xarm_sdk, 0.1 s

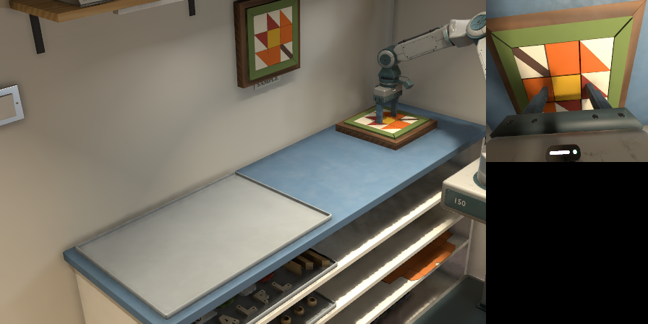R -165 -553 49, 0 0 -100, 100 0 0, 75. Base. Camera 1599 645 918, -59 -67 -44, -73 68 -5
arm.set_servo_cartesian([-165.1, -553.4, 49.2, 179.8, -0.3, 90.2])
arm.set_gripper_position(583)
base.move(0.0, 0.0, 0.0)

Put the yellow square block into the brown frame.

arm.set_servo_cartesian([-165.2, -553.4, 49.1, 179.8, -0.3, 90.2])
base.move(-0.1, 0.0, 0.0)
